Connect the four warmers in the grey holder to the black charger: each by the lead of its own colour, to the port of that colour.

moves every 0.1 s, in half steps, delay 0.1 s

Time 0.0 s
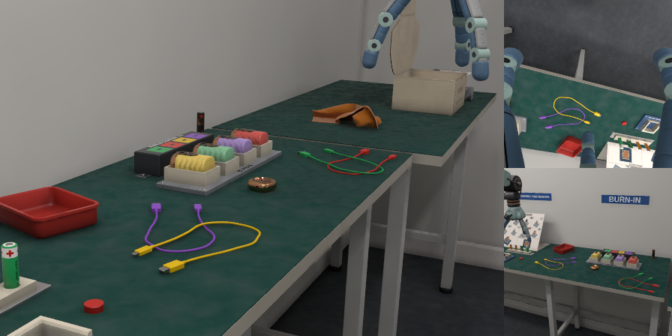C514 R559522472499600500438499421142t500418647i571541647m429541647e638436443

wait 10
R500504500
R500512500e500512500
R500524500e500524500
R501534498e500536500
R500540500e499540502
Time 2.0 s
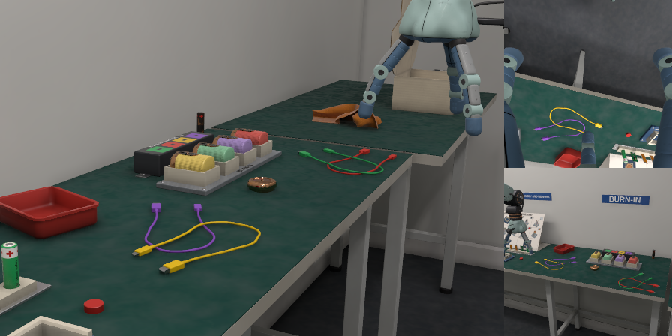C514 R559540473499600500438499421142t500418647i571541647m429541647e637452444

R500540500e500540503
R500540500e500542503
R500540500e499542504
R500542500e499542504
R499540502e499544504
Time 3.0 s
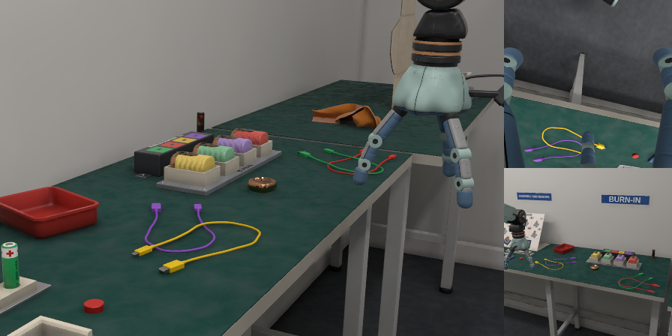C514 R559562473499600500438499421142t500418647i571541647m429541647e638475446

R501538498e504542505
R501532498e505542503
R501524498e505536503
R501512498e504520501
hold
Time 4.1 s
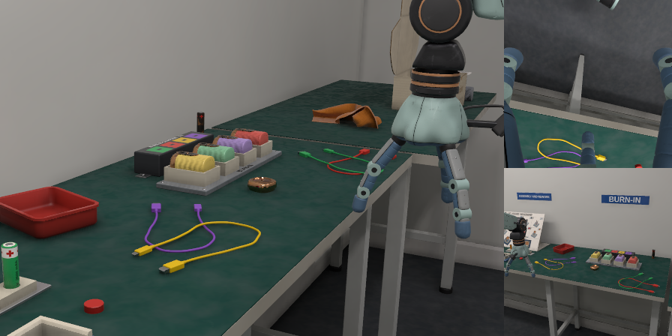C514 R559569472499600500439499421142t500418647i571541647m429541647e639484447

B526499515
B539499522
B550499529
B557500533
B561500535
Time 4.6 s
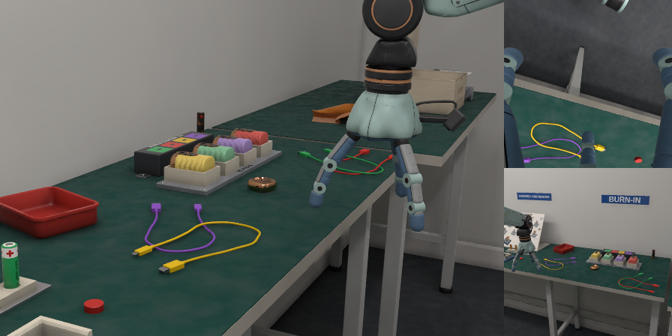C514 R539569478499600500446499416142t500418647i571541647m429541647e621484460

B561500535
B559500534
B552499531
B544499526
B532500519
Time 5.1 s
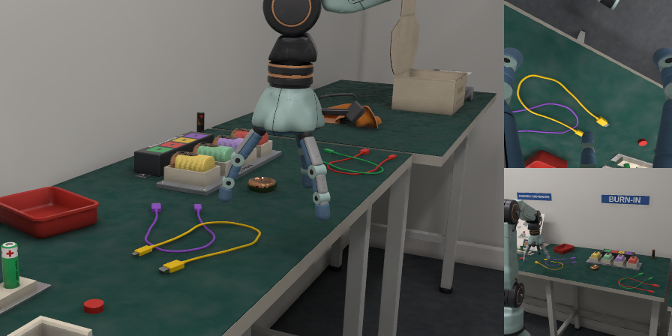C514 R510570484500600500456500410142t500418647i571541647m429541647e594484476

B519500511
hold
hold
hold
hold
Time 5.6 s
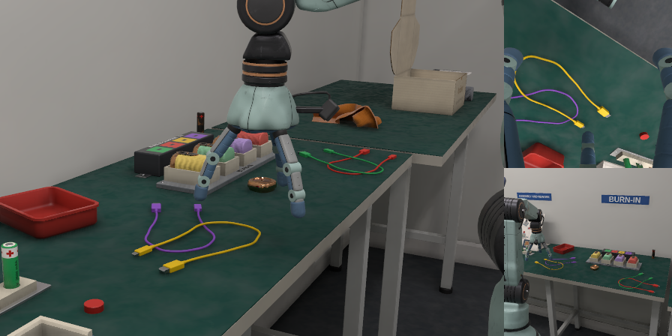C514 R506569484499600500458499409142t500418647i571541647m429541647e590484477

hold
hold
R493494503503514500500t500502500i498499500m502499500
R485490504504530498500t500512500i490494500m510494500
R480490503505536496500i490494500m510494500
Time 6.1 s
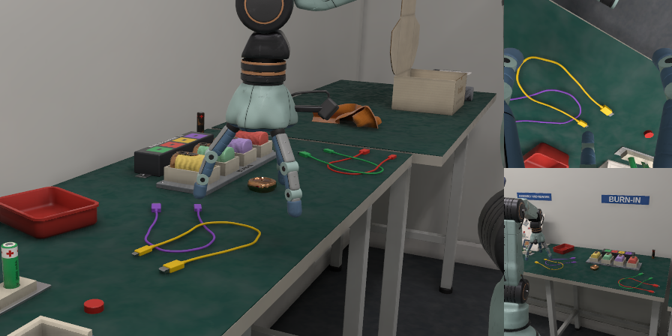C514 R505568485500600501448501414139t500422647i567539647m433539647e588484478

R483494503505536496500t500510499i491495499m509495499
R483498503505536496500t500507499i491495499m509495499
R483498503505536496500t500506500i490495500m510495500
R483498503505536496500t500506500i489494500m511494500
R485500504503536495500t500506500i489494500m511494500
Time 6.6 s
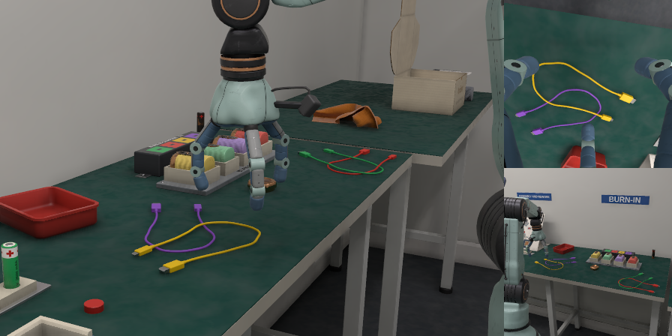C514 R500567486505600505423507437106t500436647i551530647m449530647e581485479

R486500502503536495500t500507500i490494500m510494500
R486498502503534495500t500508500i490494499m510494499
R487500501503534495500t500508500i490494495m510494495
R486500502502536497500t500509500i490494492m510494492
R486500502501536496500t500509500i488493487m512493487
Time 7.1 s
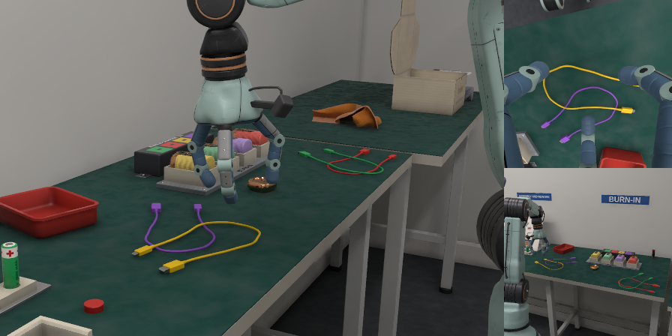C514 R496567486512599505407513467073t500448646i535520642m465520642e574487479

R487500501502536494500t500511497i489494491m511494491
R487500501502536494500t500512492i490494494m510494494
R487500501502536494500t500512489i497498498m503498498
R488500504499536494500t500512489i496497499m504497499
R486500502499534494500t500510494
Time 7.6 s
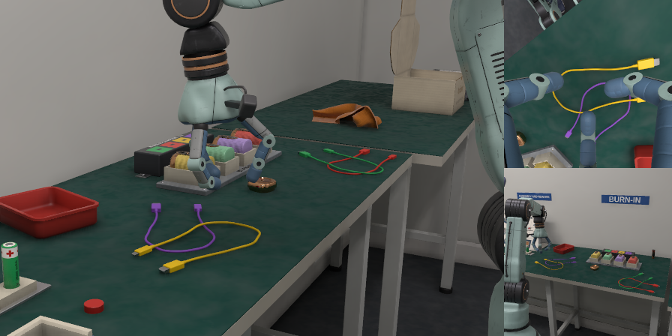C514 R493567487518598500402518500043t500466636i524514633m476514633e567489480

R487500501499534494500t500508497
R487500501499536494500t500506499
R488500504499536494500t500499501i492496496m508496496
R487500501499536494500t500494501i499500500m501500500
R487500501499536494500t500502500i501501501m499501501
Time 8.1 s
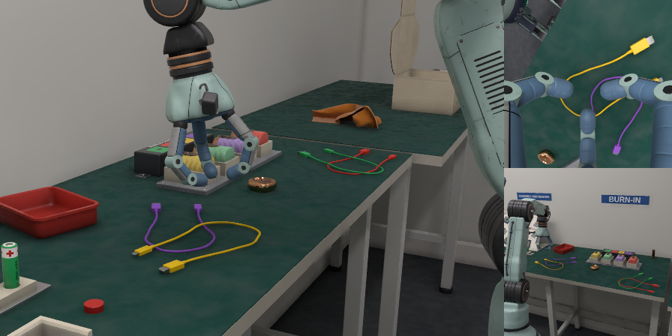C514 R490567487522597492408524532030t500472634i518510631m482510631e560491481

R487502501499536494500t500504499
R486502502498534496500
R486502502496534495500
R486502502496536495500
R486502502496536495500
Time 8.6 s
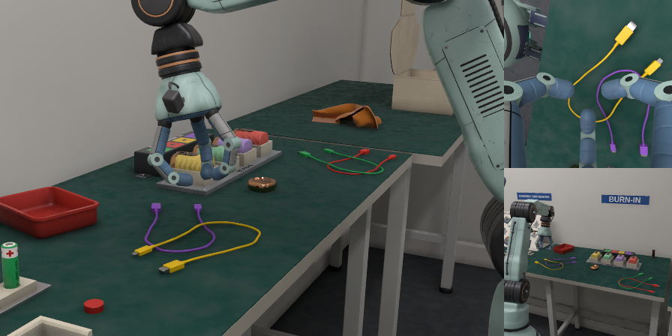C514 R486567487523596482426529560032t500475633i521512633m479512633e556494482

R487502501495536497500
R489502502495536497500
R488502504497536498500
R486504502497536498500
R486506502494536498500
